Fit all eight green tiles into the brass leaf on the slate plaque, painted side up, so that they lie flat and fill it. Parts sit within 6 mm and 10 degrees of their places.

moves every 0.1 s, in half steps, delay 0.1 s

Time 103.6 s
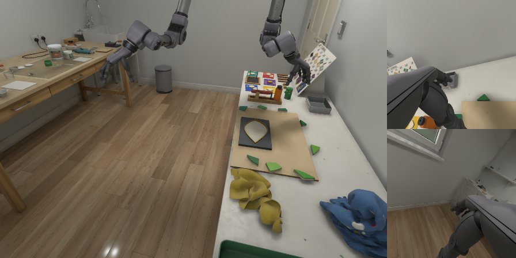C533 R419591484495599487409490460096t515488623i526605624m505606625r484606622l460602603e478560573 L631603515501600493404499473096t515512623i526395624m505394625r484394622l460398603e610566593

hold
Lm500502500
Lm500519499r501511501l500502501
Lm500544485r504542494l505524507
Lm500556462r505563467l511553495
Li500501500m500542456r504552447l512561467
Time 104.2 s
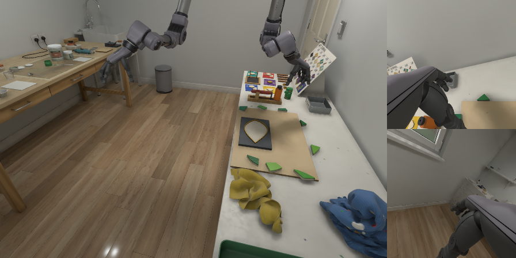C533 R419591484495599487409490460096t515488623i526605624m505606625r484606622l460602603e478560573 L631603515501600493404499473081t515512623i526395624m505438610r488436615l466424610e610566593

Lm500519468r501524456l507540453
Lr500505478l502512465
Li500499500m500502493r500501493l499499484
Lm500500495r500500495l500499494
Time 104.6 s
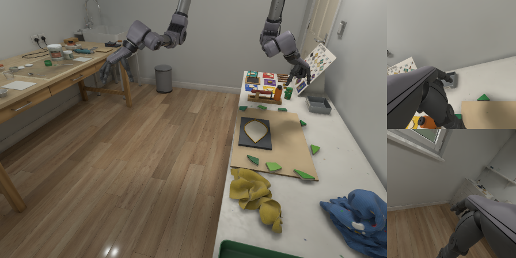C533 R419591484495599487409490460096t515488623i526605624m505606625r484606622l460602603e478560573 L631603515501600493404499473071t515512623i526395624m505457578r489461570l473463564e610566593

Ll500500496 B503498500
B510493500
B521486500
B531479500
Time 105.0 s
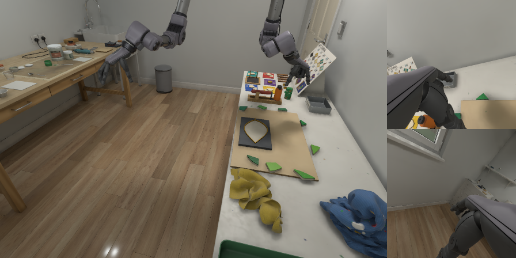C533 R416591481495599487409491460096t515488623i526605624m505606625r484606622l460602603e475560570 L628603513501600493404499473072t515512623i526395625m505456574r489460566l473463560e607566590

B540472501
B546468501
B552464501
B554463500
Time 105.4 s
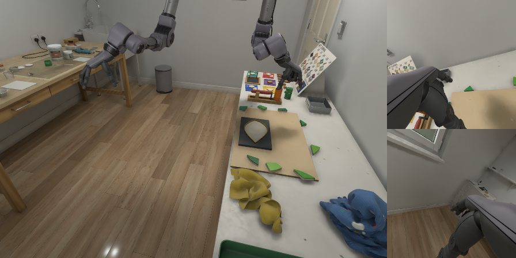C533 R398591465495599487409490460096t515488623i526605624m505606625r484606622l460602603e458560555 L611603497501600492404499473072t515512623i526395625m505456574r489460566l473463560e590566575

B556462501
B553464501
B548467501
B542470500
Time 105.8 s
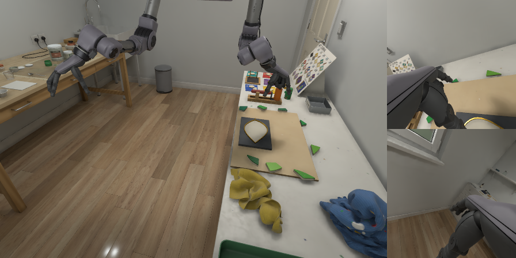C533 R378591447495599487409490460096t515488623i526605624m505606625r484606622l460602603e437560536 L590603479501600493404499472072t515512623i526395625m505456574r489460566l473463560e569566557

B534476500
B525483500
B516490500
hold
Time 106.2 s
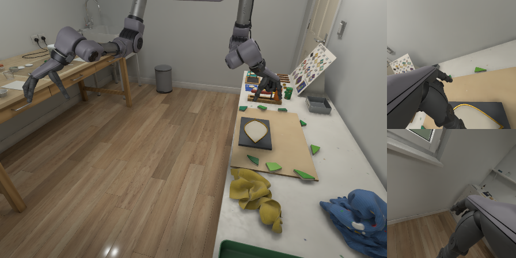C533 R367591437495599487409490460096t515488623i526605624m505606625r484606622l460602603e427560527 L580603470501600493404499472072t515512623i526395625m505456574r489460566l473463560e558566547

hold
hold
hold
hold
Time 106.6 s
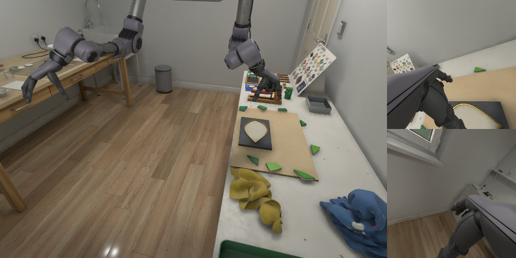C533 R368591438495599487409490460096t515488623i526605624m505606625r484606622l460602603e427560527 L580603470501600493404499472072t515512623i526395625m505456574r489460566l473463560e558566547

hold
L501494498500504500500t500499500i500501500
L503486495500510502500t500496501i500504501
L505470488501526504500t500493501i499507501
L509458479502544508500t500491501i499509501
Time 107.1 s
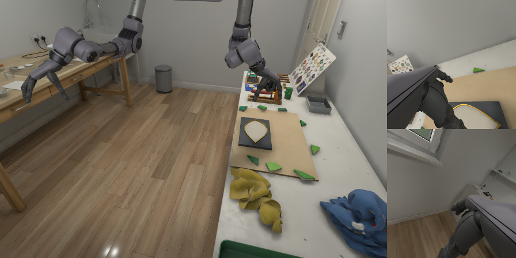C533 R368591438495599487409490460096t515488623i526605624m505606625r484606622l460602603e427560527 L580601469500600493403498478068t515510624i526398625m505456574r489460566l473463560e560565548

L512452472504556509500t500489500i499510500
L515450468504564509500t500489500i499510500
L515450468506568509500t500495500i500503500
L514452466508568508500t500484500i499515500m500500498r500500498l500499498
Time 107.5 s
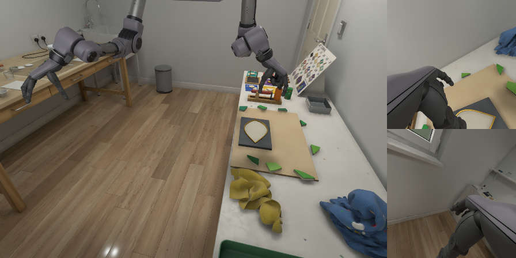C533 R368591438495599487409490460096t515488623i526605624m505606625r484606622l460602603e426560527 L582591463491600498402492520048t515497624i524410626m505456574r489460566l473463560e575564547

L512466464510566508500t500497500i500502500m500501500r500500499l500499500
L512478464510568508500t500493500i500505500m500501500
L513490468510568506500t500505500i501496500m500500501r500500501l500500501
L512496466512568505500
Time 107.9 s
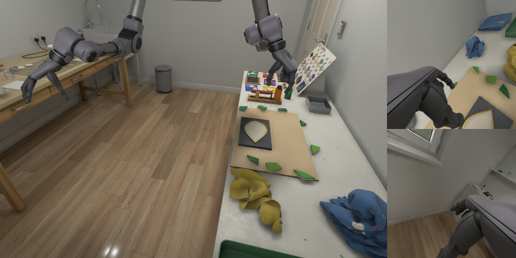C533 R368591438495599487409491460096t515488623i526605624m505606625r484606622l460602603e427560527 L585585457488599511425484564038t515490624i524416626m505457574r489460565l473462559e603553541

L510500465511568503500
L510502465511568503500
L510502467513568501500
L510502465512568499500
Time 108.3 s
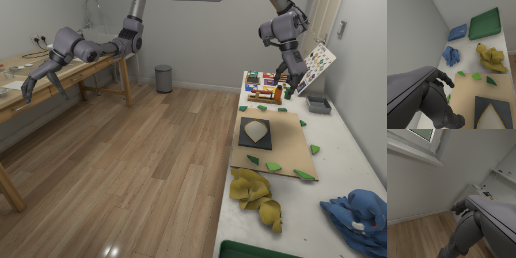C533 R368591438495599487409491460096t515488623i526605624m505606625r484606622l460602603e427560527 L588584450496597524465476590043t515493624i524414626m505457574r489460566l473462559e627532530

L508502463510568498500
L508502465510568498500
L509500467509568496500
L509500467509568494500
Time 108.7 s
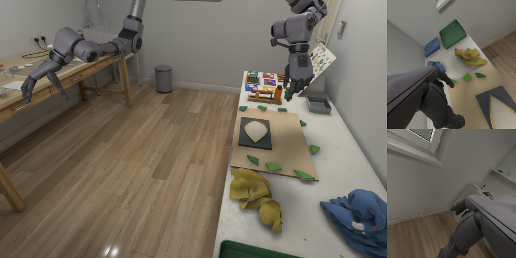C533 R368591438495599487409490460096t515488623i526605624m505606625r484606622l460602603e427560527 L590584443512594531512468594043t515493624i524414626m505457574r489460566l473462559e630526521

L507502468508568492500
L507502470506568490500
L508500471505568488500
L509500471503570487500
